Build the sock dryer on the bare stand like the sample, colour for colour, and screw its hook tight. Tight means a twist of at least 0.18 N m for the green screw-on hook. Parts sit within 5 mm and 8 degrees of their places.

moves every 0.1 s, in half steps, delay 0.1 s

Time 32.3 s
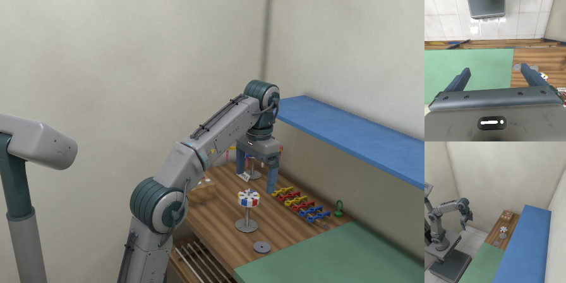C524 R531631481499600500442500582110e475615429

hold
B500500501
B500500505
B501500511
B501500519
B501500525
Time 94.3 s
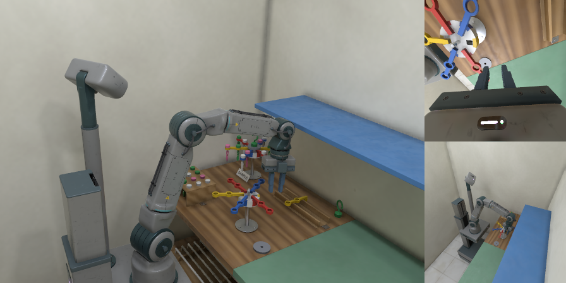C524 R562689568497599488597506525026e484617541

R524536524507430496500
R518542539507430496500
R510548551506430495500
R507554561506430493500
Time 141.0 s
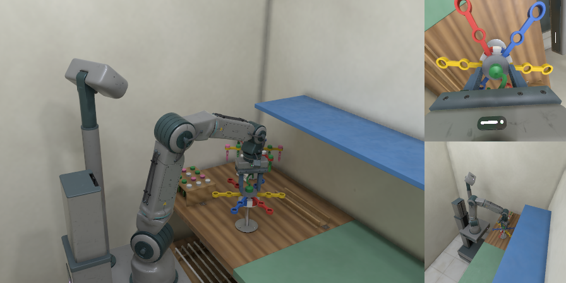C524 R539694577500600500404500472056e475613521

R502500501500382500500
R500500500500384500500
R498500499501384498500
R500500500500382500500e522506475
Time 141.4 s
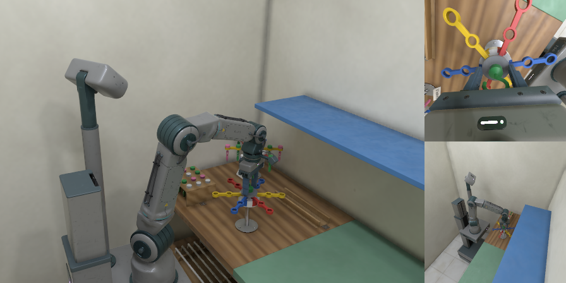C524 R539694577499600500455500411056e478613518

R500500500500382500500
R502500501500394500500
R500500500501434498500
R500500500500474500500
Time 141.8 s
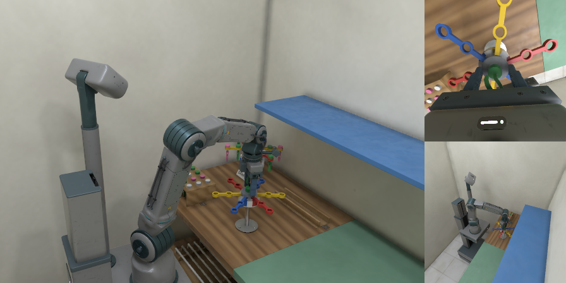C524 R539694577499600500530501405056e482615513

R500500500500496500500
hold
R500500500500500500460
R500500500500500500460
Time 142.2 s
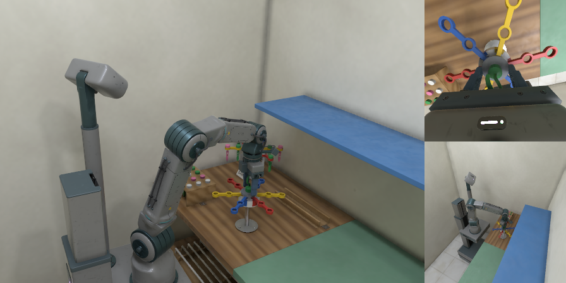C524 R539694577499600501535501406056e483615512

R500500500500500500460
R501500498500500500471
R501500498500512500500
R501500498500550500500
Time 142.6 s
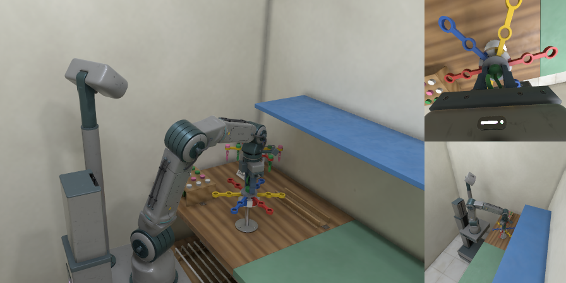C524 R539694578499600501535501406029e484615512

R500500500500592500500
R500500500500614500500
R500500500500618500500
R500500500500616500500
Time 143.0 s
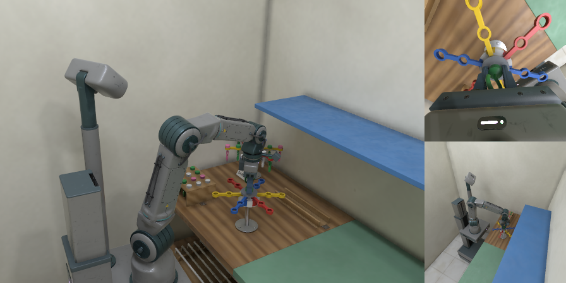C524 R539694577499600500473500404029e479614517

R499500502500616500500
R499500502500618500500
R499500502502618501500
R501500502502618501500
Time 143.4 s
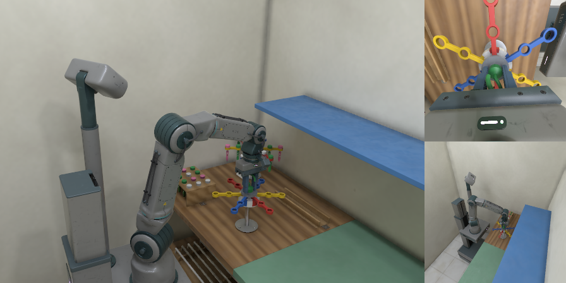C524 R539694577500600500411500455029e475613520

R501500502500618500500
R501500502500618500500
R503500503502616501500
R503500503502616501500
